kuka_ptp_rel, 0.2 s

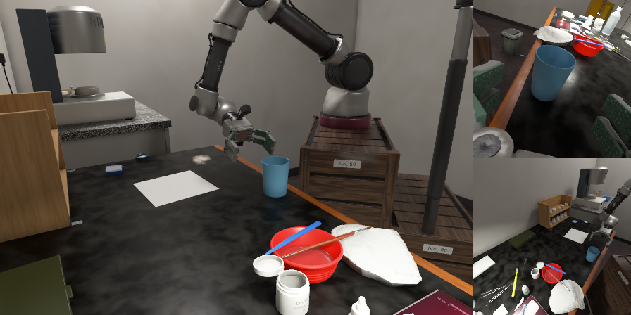R joints -28 49 112 68 75 19, 506 271 95, -65 66 -37, 71 70 0, 112. Camera 286 1145 376, 29 -90 -31, -96 -30 -3

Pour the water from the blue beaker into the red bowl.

PTP_REL {A1 -0.36, A2 0.12, A3 0.12, A4 0.39, A5 -0.20, A6 -0.18}
